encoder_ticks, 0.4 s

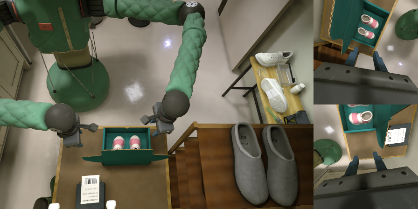R joints 101 20 -82 86 -81 97 -19, 821 64 280, 5 8 -100, 100 -6 4, 44. L joints 122 49 -109 83 -61 91 -61, 855 355 331, 1 -20 -98, -100 6 -2, 45. Torso joints 457. Base. Camera 1095 181 1133, -38 23 -90, 25 96 14
3201,2274,1118,3023,1125,3151,1832,44,3434,2600,807,2988,1352,3084,1351,45,457,0,0,2048

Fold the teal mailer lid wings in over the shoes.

3212,2202,1106,2873,1127,3166,1862,44,3385,2506,779,2824,1304,3109,1194,45,457,0,0,2048
